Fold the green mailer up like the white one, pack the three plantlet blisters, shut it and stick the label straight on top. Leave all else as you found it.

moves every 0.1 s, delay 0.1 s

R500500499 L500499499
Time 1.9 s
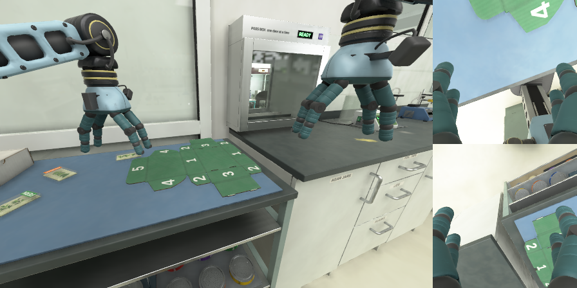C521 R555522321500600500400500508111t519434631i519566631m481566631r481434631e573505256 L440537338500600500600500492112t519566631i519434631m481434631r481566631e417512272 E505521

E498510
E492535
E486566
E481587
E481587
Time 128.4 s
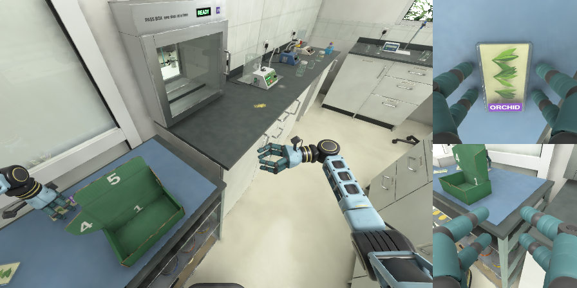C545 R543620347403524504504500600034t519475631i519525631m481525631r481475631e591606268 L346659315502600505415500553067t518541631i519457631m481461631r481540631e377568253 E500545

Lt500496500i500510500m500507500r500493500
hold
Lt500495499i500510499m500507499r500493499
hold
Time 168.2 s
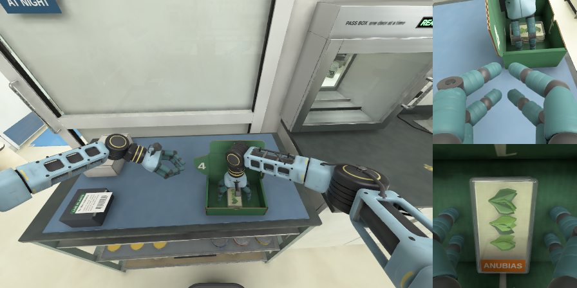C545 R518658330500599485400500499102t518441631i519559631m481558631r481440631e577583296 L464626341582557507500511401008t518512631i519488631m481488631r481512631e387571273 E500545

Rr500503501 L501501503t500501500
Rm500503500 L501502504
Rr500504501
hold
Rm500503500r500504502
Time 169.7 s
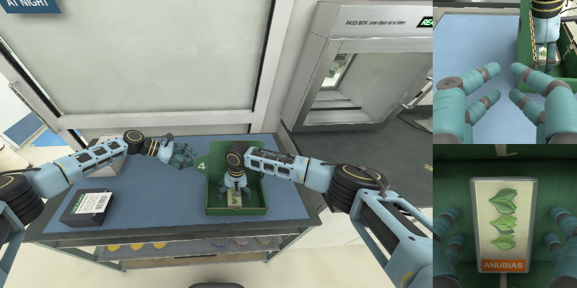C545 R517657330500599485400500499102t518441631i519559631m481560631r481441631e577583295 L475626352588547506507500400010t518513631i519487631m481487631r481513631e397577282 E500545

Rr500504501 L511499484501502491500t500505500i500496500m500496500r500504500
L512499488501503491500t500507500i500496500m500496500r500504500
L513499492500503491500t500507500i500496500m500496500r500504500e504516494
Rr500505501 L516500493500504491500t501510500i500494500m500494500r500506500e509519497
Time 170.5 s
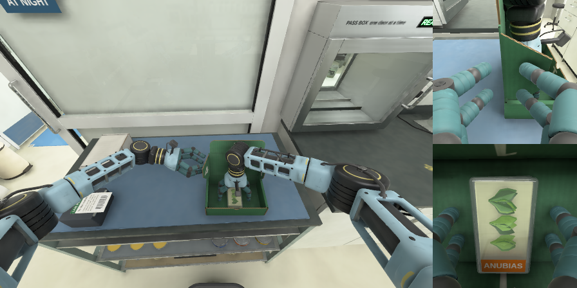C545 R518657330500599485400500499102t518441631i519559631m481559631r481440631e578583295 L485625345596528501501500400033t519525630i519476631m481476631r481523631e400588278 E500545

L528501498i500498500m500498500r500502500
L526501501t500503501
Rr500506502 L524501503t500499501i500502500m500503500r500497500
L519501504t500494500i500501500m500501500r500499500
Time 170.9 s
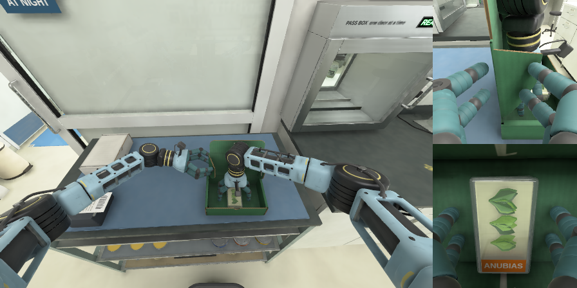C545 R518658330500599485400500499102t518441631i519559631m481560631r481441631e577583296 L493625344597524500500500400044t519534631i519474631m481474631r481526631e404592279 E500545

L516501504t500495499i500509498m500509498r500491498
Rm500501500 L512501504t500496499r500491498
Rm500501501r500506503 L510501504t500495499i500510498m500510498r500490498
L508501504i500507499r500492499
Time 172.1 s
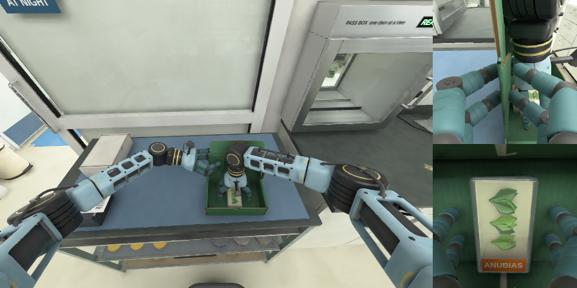C545 R518657330500599485400500499102t518441631i519559631m481560631r481441631e577583296 L499625345597524501501500400009t519516629i519490629m481492628r481511629e409593282 E500545

Lt500497499i500511495m500510496r500487494
Lt500497499i500512494m500511495r500486493
Lt500497499i500513494m500511494r500485493
Rr500507502 Li500514493m500512493r500484492
Lt500497499i500515492m500513493r500482491
Lt500497499i500516492m500514493r500481491
Rm500499501 Lt500496499i500517492m500515492r500480490
Lt500495498i500518491m500516491r500479489
Li500519490m500517491r500478488
Lt500494497i500520488m500518489r500477487
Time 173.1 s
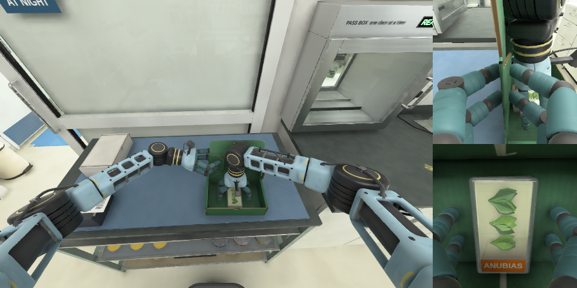C545 R518657330500599485400500499102t518441631i519559631m481559631r481440631e577583295 L500625345597524501501500400003t519511627i519492628m481493628r481511629e409593282 E500545

Rr500508502 Li500521488m500519489r500476486
R502504499 Lt500493497i500522487m500520488r500475485
R502491498500500500500m500499502r500508503e506493501 Lt500492496i500523486m500521487r500474484
R501472494504500500500m500498502e516484501 Li500524485m500522486r500473483
R500448487511500500500 Lt500491495i500525484m500523485r500472482
R501436482515498501500m500499499r500498499 Lt500490495r500471481
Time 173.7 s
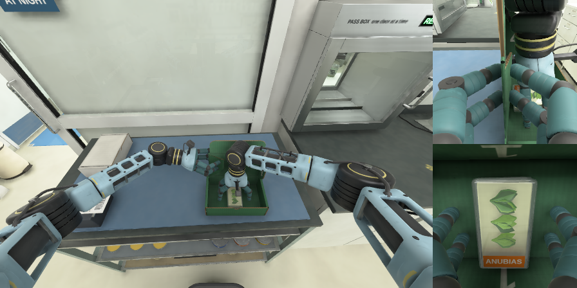C545 R518653328500599487400500499102t518441631i519559631m481559632r481447633e579581294 L500625344597524500500499400002t519511627i519493628m481494628r481511629e408593280 E500545

R502441482512493501500m500501499r500494498 Lt500489495i500525483m500524484r500470480
R503454487508488501500t500502501i500497501r500496499
R503465492503484500500t500507502i500490502m500494502r500506501
R502470495501482500500t500505500i500495500m500496500r500502499 Lt500493497i500519489m500519489r500476486
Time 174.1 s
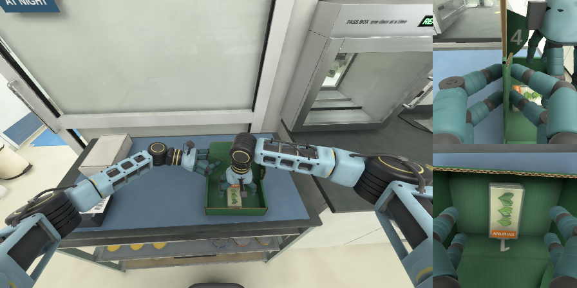C545 R518635324499600500400499491099t518442631i519558631m481559632r481443632e588573294 L500625344597525500500500400002t519511627i519493628m481494628r481510629e408593280 E500545

R503472495500481499500m500497499
R503473495500481500500t500502499i500499499r500500499 Lt500491496i500522486m500522486r500473483
R503474495500481500500t500504499i500497499m500498499r500503499 Lt500488494i500525483m500525483r500470480
R503474496500481500500t500505500i500496500m500496500r500504500 Lm500524484
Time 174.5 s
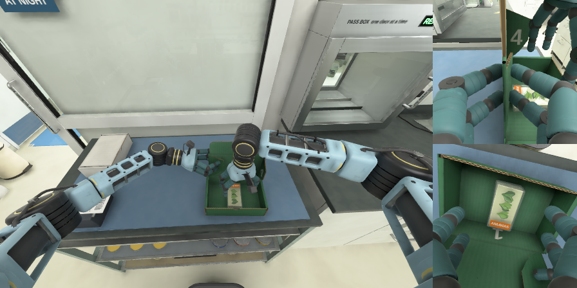C545 R519626322500600501404500471089t518447631i519553631m481554631r481447631e590569294 L500625344597524500500500400002t519512627i519493628m481494628r481511629e408593280 E500545

R503474496499481499500t500505500i500496500m500495500r500504500
R503474496499481499500t500506500i500495500m500490500r500505500 Lt500489495
R502474495499481500500t500505500m500495500e502485501
R502473497500480500500t500505500i500495500m500490500r500510500
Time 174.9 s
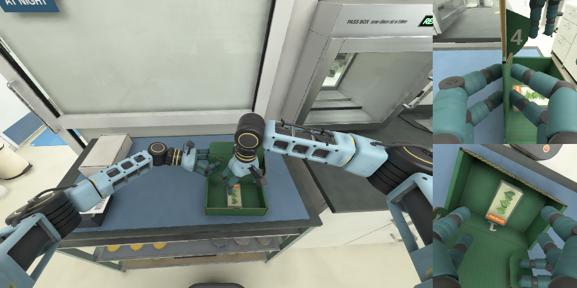C545 R520618321500600500413500451077t519454631i519548631m481547631r481452631e591565294 L500625344597524500500500400002t519511627i519493628m481494628r481510629e408593280 E500545

R502471500500478500500t500505500i500495500m500495500r500505500
R500466506500475500500t500505500i500490500m500495500r500510500
R498459514500471500500t500505500i500495500m500495500r500505500
R495453521500467500500t500505500i500490500m500495500r500505500
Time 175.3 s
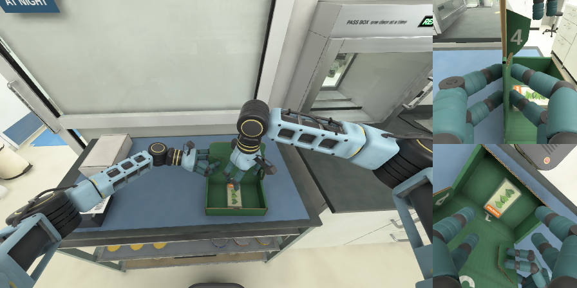C545 R520609322500600500427500431064t519460631i519540631m481541631r481460631e591561294 L500625344597525500500500400002t519512627i519493628m481494628r481510629e408593280 E500545

R494450525500464500500t500505500i500495500m500495500r500505500
R493454530500464500500t500505500i500494500m500490500r500505500
R491463538501465500500t500505500i500495500m500495500r500505500
R488474547501467500500t500505500i500495500m500490500r500510500
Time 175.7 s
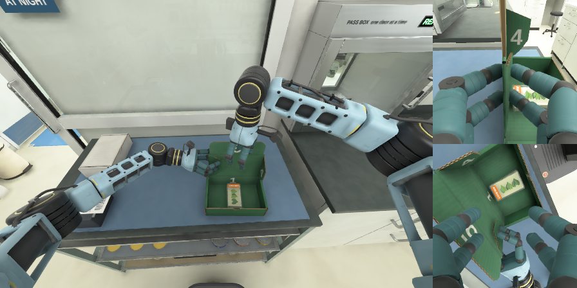C545 R518594330500600499459499409051t519466631i519534631m481533631r481466631e586554297 L500625344597524500500500400002t519511627i519493628m481494628r481510629e408593280 E500545

R486483555501469500500t500505500i500495500m500495500r500505500
R485494558501473500500t500505500i500495500m500498500r500505500
R486507556501479500500t500508498i500487497m500489497r500511497
R489522546502485500500t500503500i500496500m500496500r500504500
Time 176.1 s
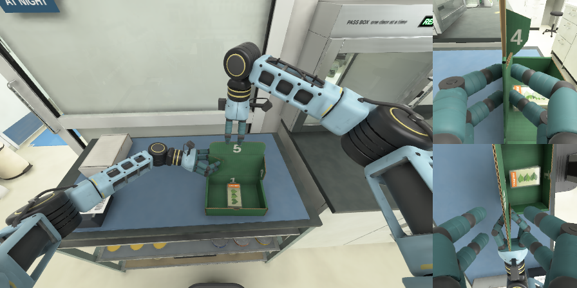C545 R513588348500600499491499400039t519473631i519528631m481528631r481472631e573550301 L500625344597524500500500400002t519511627i519493628m481494628r481510629e408593280 E500545

R494536527t500504500i500495500m500495500r500505500e476511504
R499538508t500503501i500497501m500497501r500503501e496514502
R502524492501499500500t500504500m500496500r500504500
R502508482500500500500t500504499i500493498m500493498r500507498
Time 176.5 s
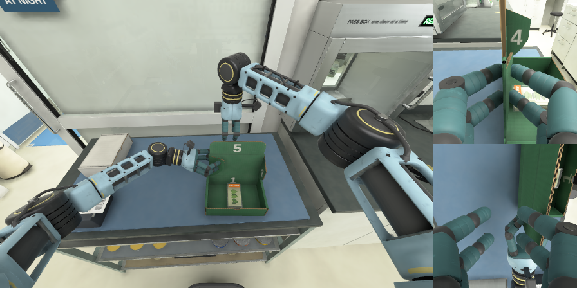C545 R511598356500600499501499400027t519478631i519521631m481521631r481479631e564552302 L500625344597524500500500400002t519511627i519493628m481494628r481510629e408593280 E500545

R501499477498500500500t500501500i500499500m500499500r500501500 L500500497500499500500
R501499475496500500500t500499500 L500500496499499500500
R501502474495500500500t500498501i500503501m500504501r500497501 L500500495498499500500
R501506475494500500500t500497501i500505501m500505501r500496501 L500500496498500500500i500523485
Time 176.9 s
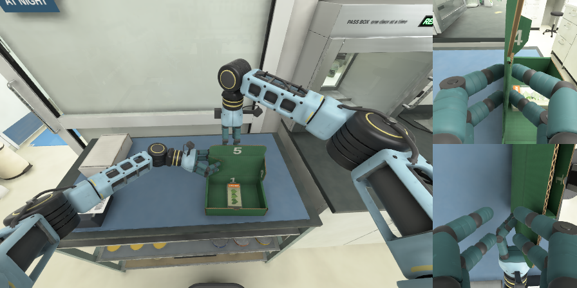C545 R511598350500600497501497400022t519479631i519518630m481517630r481481631e568554302 L500625343597525501501499400002t519513627i519495627m481493628r481510629e407593280 E500545

R501510476494500500500i500506501m500506501r500496501 L500500495498500500500
R501513477493500500500t500496500i500508501m500509501r500495500 L500500496498500500500t500485493i500520486r500471481
R501517479493500500500i500509501m500509501
R501520483493500500500t500496500i500510501m500511501r500495500
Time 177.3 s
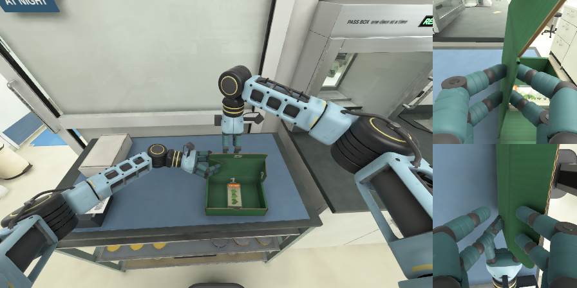C545 R511601342500600491501491400028t519476631i519520631m481520630r481477631e571556301 L500625342597524500500498400002t518515628i519496627m481492628r481509629e407593279 E500545

R501524487491500500500i500512501m500512501 Li500518488m500526483r500472482
R501527492488500500500t500499500i500510501r500499500
R501528497485500500500t500501500i500509501m500510501
R500525500485500500500i500509501
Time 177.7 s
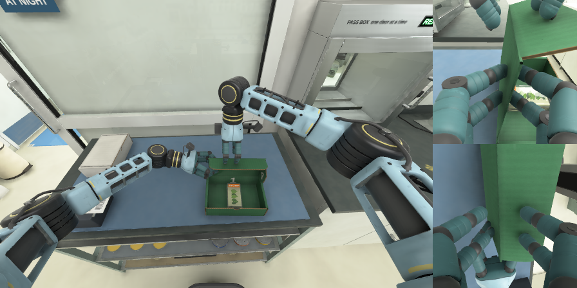C545 R511608339500598480501480402036t519473631i519525630m481527630r481473631e571560301 L500625342597524500500498400002t518515628i519497627m481492628r481509629e407593279 E500545

R500518501m500503501
R500510500i500505501m500496500
Ri500502501m500494500
Ri500500501m500494500
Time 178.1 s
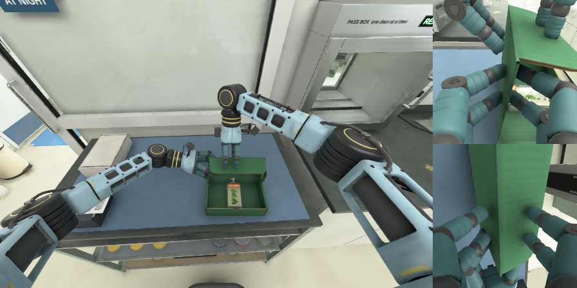C545 R511612339500595469501469405041t519474631i519532631m481531631r481474631e565563302 L500625342597524500500497400002t518514627i519496627m481492628r481509629e407593279 E500545

Ri500498501m500494500
Ri500497501m500494500
Ri500496500m500494500
Ri500496500m500494500
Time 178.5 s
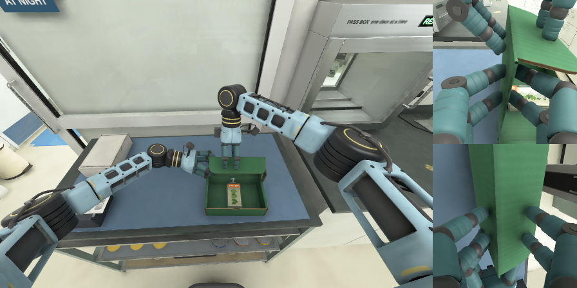C545 R511613339500595469501469405040t519474631i519531632m481528631r481474631e565563302 L500625342597525500501497400002t518514627i519496627m481492628r481509629e407593279 E500545

Ri500496499m500494499
Ri500495499
Lt500487494i500517489m500523485r500476485
Ri500495499m500495499 Lt500495498i500508496m500510495r500489495
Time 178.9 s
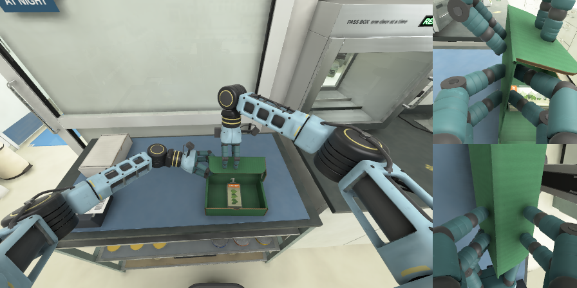C545 R511613338500595469501469405038t519474631i519528632m481526631r481474631e565563301 L499625342597525500501497400002t518514627i519495627m481492628r481509629e407593279 E500545

L499501498t500501500i500499500m500499500r500501500
L496502497t500503500i500498500m500498500r500503500
Ri500496499 L493502496t500505501i500496500m500496500r500505500
Ri500496499 L484501495t500509502i500487501m500490501r500511501
R501502499 L475499494t500510503i500485502m500489502r500511502
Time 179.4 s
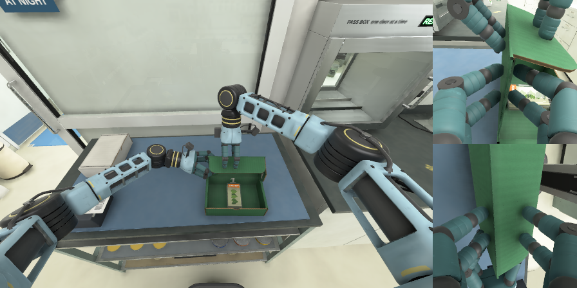C545 R511613339500595469501469405037t519474631i519527631m481526631r481474631e565563302 L499625342597525500501497400010t518517628i519491628m481487629r481512629e406593279 E500545

R501507491502500500500i500496500e509501499 L465496493t500511503i500485502m500487502
R501515481505500500500t500501500i500495500r500502500 L457491492t501510502i500492501m500493501r500506501e475489486
R501519471514500499500t500502500 L449487490t500502501i500497501m500497501
R501521465524500499500i500496499 L445483488t500495500
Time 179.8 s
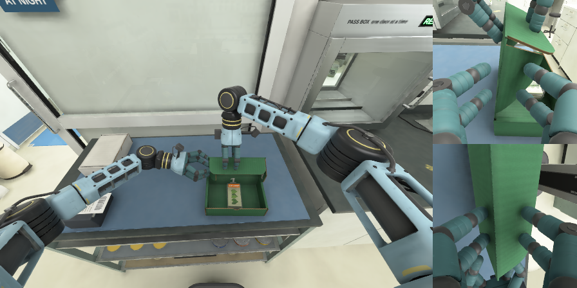C545 R511614337500596471501471404036t519474631i519526631m481525631r481473631e568563301 L489625340597525500501497400039t518530631i519476630m481475631r481523631e400591274 E500545

R501522463533500500500t500505499i500493499m500494499r500507499 L456485490e479493481
R501524463536500501500t500506498i500491497m500491498r500509497 L474490493
R502527466537500501500 L490496497t500498500
R502530469537500501500t500504499i500491498m500491498r500508498
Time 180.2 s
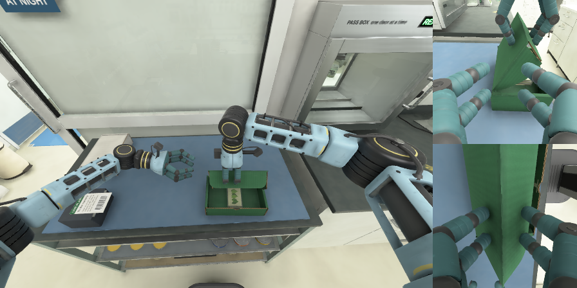C545 R512620327501600501501501400033t519476631i519526631m481525631r481475631e582565299 L474620337597525500501497400035t518526631i519475631m481475631r481525631e392588269 E500545

R502533473537500501500i500490498m500490498r500507499
R501535475537500501500
R500533479535500501500
R500530483530499501500i500491498
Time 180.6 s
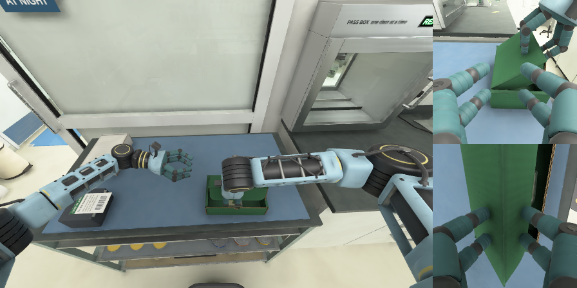C545 R512630319501591541501541409033t518476631i519525631m481525631r481476631e587569296 L473620337597524500501497400034t518525631i519475631m481475631r481525631e392588268 E500545

R500520489512499501500
R500509494491500501500i500494498m500493498r500507498
R500501496473500500500t500502499i500498499m500498499r500503499 L501499499
R500497497464500500500t500499500i500502500m500502500r500499500
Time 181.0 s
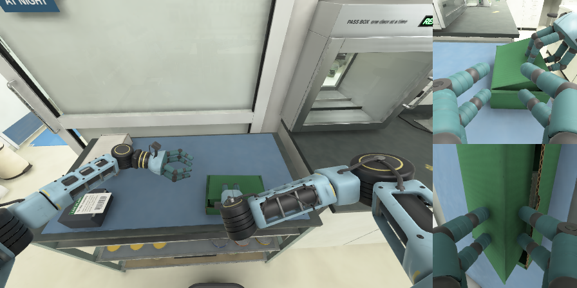C545 R512637315500582558501558418031t519476631i519523630m481522631r481475631e585574295 L473620337597524500501497400034t518525631i519475631m481475631r481525631e392588268 E500545

R500501496467500501500
R500506495475500502500m500501500
R500512495486500501500
R500514495
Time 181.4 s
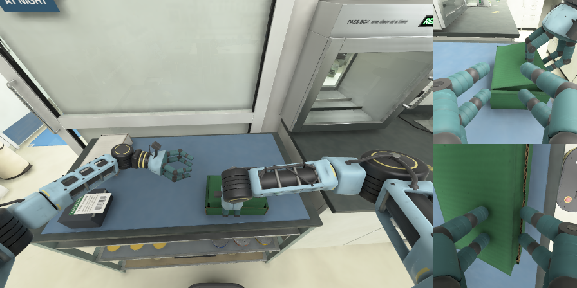C545 R511638313500596526501526404034t519474631i519524630m481524631r481473631e587572294 L474620337597524500501497400034t518525631i519475631m481475631r481525631e392588268 E500545

R500515496
R501514497t500502500r500502500
R501511497
R501507498
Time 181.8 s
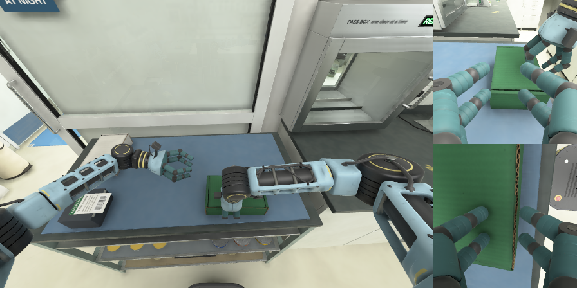C545 R511642312500598521501521402034t519474631i519524630m481525631r481473631e586574294 L473620337597524500501497400034t518525631i519475631m481475631r481525631e392588268 E500545

Rr500502499
Rr500503499
hold
Rr500503500
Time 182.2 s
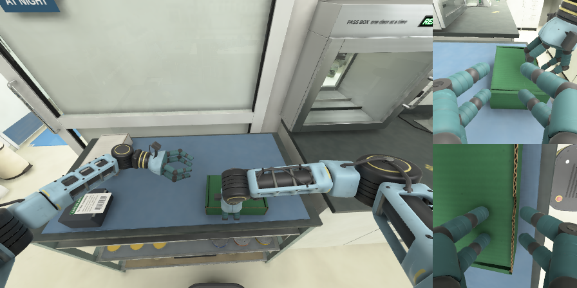C545 R511643312500598522501522402034t519474631i519524630m481525631r481474631e586575294 L473620337597524500501497400034t518525631i519475631m481475631r481525631e392588268 E500545

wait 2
L501499498
L501499497
hold
Rt500502499 L500499498
hold
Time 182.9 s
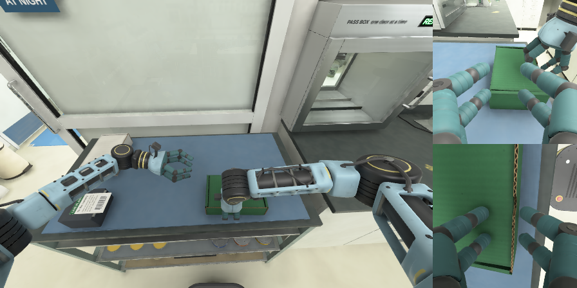C545 R511643312500598522501522402034t519474631i519524630m481525631r481474631e586575294 L474620337597524500501497400034t518525631i519475631m481475631r481525631e392588268 E500545

hold
Rt500501500
R501500499r500502501
R501487499t500500501
R506475499498504501500
R524469500496519504500i500501500r500501500
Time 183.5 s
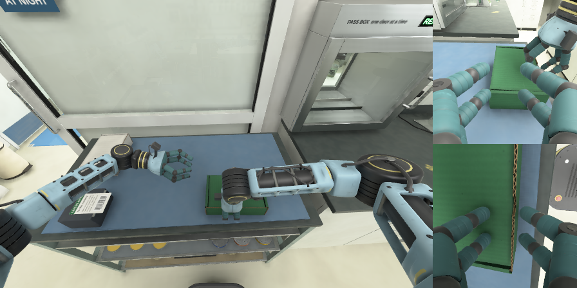C545 R511642312500598521500521402032t519476631i519524630m481525631r481475631e586575294 L473620336597524500501497400034t518525631i519475631m481475631r481525631e392588267 E500545

R545472499493536506500t500499500r500499499
R561480498491549508500m500501500e550489470
R568485498490556507500t500499500r500498500
R571489498490559506500t500499500
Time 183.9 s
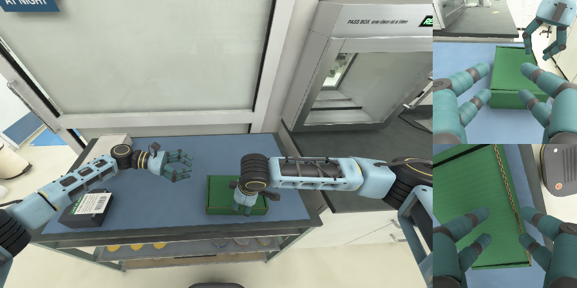C545 R525633312500599514464513408034t519475631i519525630m481525631r481475631e597571289 L473620336597524500501497400034t518525631i519475631m481475631r481525631e392588267 E500545

R572490499489560505500
R572492499489560503500
R573494499489560501500
R574495499490556499500
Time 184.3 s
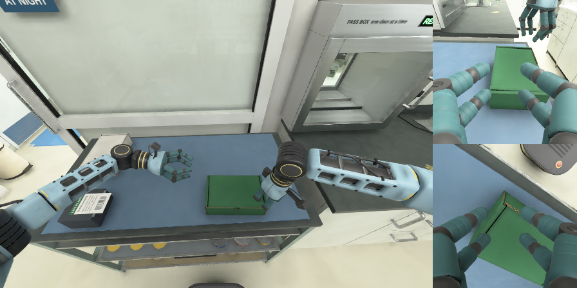C545 R547630312499600503414501448035t519474631i519525630m481526631r481474631e612568275 L473620336597524500501497400034t518525631i519475631m481475631r481525631e391588267 E500545

R571496500491549498500
R551497500494533498500
R529499499
hold
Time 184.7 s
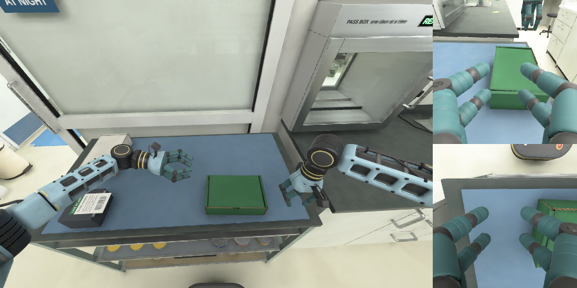C545 R567629312499600493400499496035t519474631i519525630m481526631r481474631e621565263 L473620336597524500501497400034t518525631i519475631m481475631r481525631e391588267 E500545

hold
hold
hold
hold
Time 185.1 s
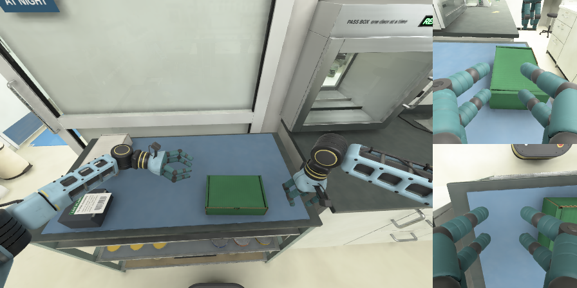C545 R569629312500600493400500499035t519474631i519525630m481526631r481474631e622564261 L473620336597524500501497400034t518525631i519475631m481475631r481525631e391588267 E500545

hold
R499500499
hold
hold
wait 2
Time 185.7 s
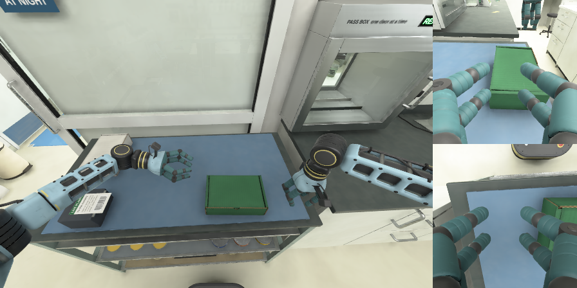C545 R568630312500600493400500499035t519474631i519525630m481526631r481474631e621564261 L473620336597524500501497400034t518525631i519475631m481475631r481525631e391588267 E500545

B499496503
B498487509
B497473518
B495459527
B494448534
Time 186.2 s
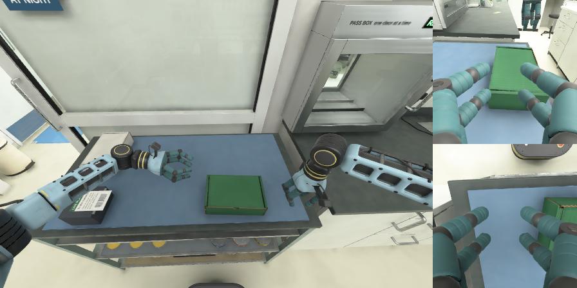C545 R569629312501600493400501499035t519474631i519525630m481526631r481474631e624564261 L474620336597524500501497400034t518525631i519475631m481475631r481525631e394588267 E500545

B493441538
B493439540
L499500500 B493440540
B494445537
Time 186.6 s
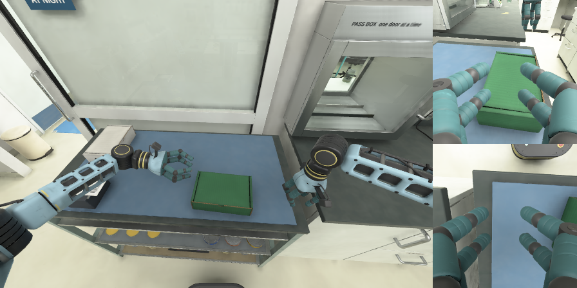C545 R568630312500600493400500499035t519474631i519525630m481526631r481474631e621564262 L473620336597525500501497400034t518525631i519475631m481475631r481525631e391588268 E500545

R497499500 B495454531
B496465523
B497478515
hold
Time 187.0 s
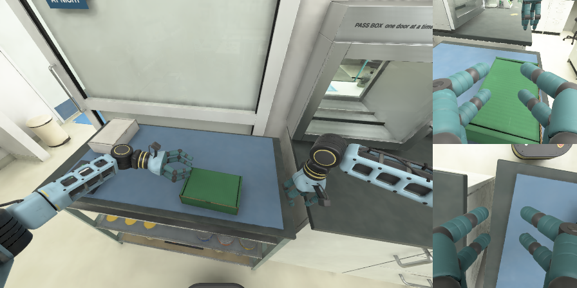C545 R567630312500600493400499499035t519474631i519525630m481526631r481474631e620564262 L473620337597525500501497400034t518525631i519475631m481475631r481525631e390588268 E500545

hold
hold
hold
hold
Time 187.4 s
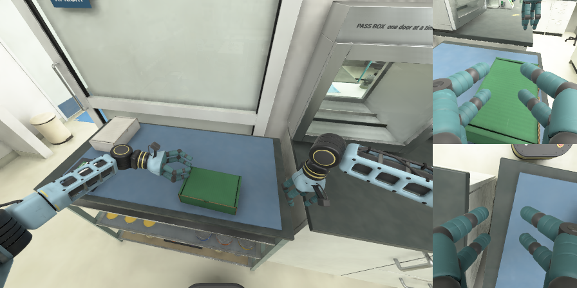C545 R568629312500600493400500499035t519474631i519525630m481526631r481474631e622564262 L473620337597524500501497400034t518525631i519475631m481475631r481525631e392588267 E500545

hold
hold
hold
hold
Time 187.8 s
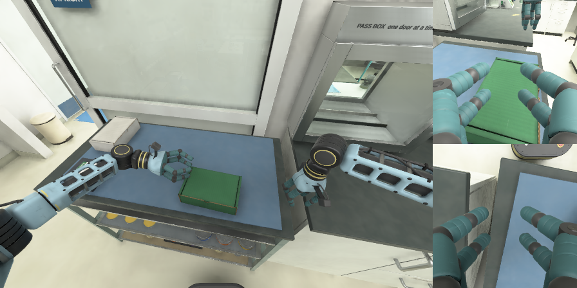C545 R568630312500600493400500499035t519474631i519525630m481526631r481474631e621564262 L473620336597525500501497400034t518525631i519475631m481475631r481525631e391588267 E500545

hold
hold
hold
L491493501510505514500
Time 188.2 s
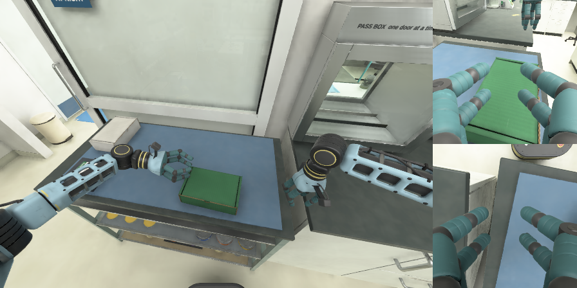C545 R568629312500600493400500499035t519474631i519525630m481526631r481474631e622564262 L473620336597524500501497400034t518525631i519475631m481475631r481525631e392588267 E500545

L482489504520509527500
L472488507528515538500
L467493508530518542500m500501500
L462498508529522544500
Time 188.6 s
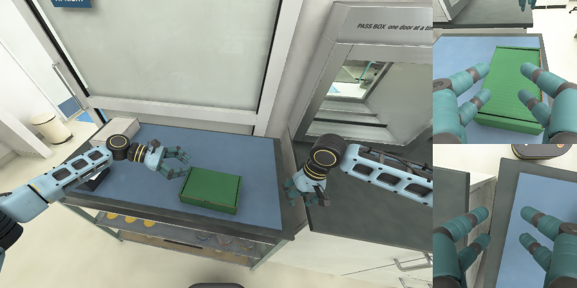C545 R568630312500600493400500499035t519474631i519525630m481526631r481474631e621564262 L469618337589545498492512401034t518525631i519475631m481475631r481525631e389582269 E500545

L457503509526524545500t500499500i500501500m500502500r500499500
L453508509523527546500m500501500
L450511509520529546500m500502500e506477516
L447514508516531546500t500499500i500501500m500501500r500499500
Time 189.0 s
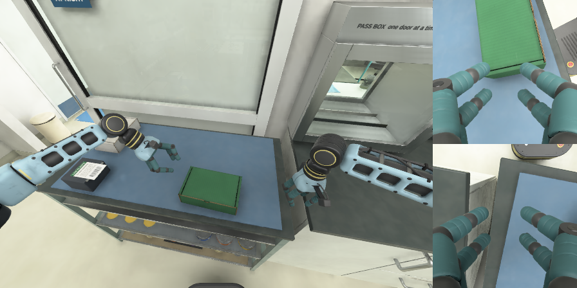C545 R568630312500600493400500499035t519474631i519525630m481526631r481474631e621564262 L455620340557582499458528414032t518524631i519476631m481476631r481524631e388573273 E500545

L445516506513532547500m500502500
L443519504509532547500t500495499i500506499m500507498r500494499
L442520503506532548500t500499500i500501500m500501500r500500501
L441521501502531549500t500496499i500505499m500505499r500495499
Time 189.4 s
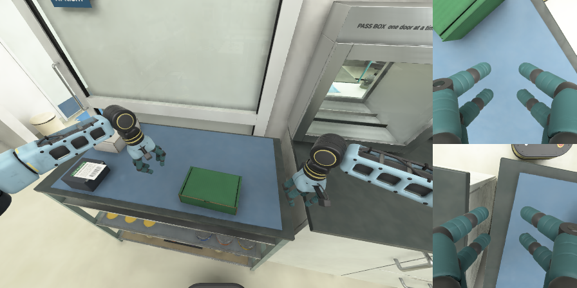C545 R568629312500600493400500499035t519474631i519525630m481526631r481474631e621564262 L437625343510599502422509439029t518522631i519477631m481479631r481522631e390567277 E500545

L441521500499531549500t500499500i500501500m500500501r500499500
L442522499495529550500t500500501i500500501m500499500r500499500
L443522498492528551500t500501500i500500501m500499500e515503514
L446522498489525552500m500499500
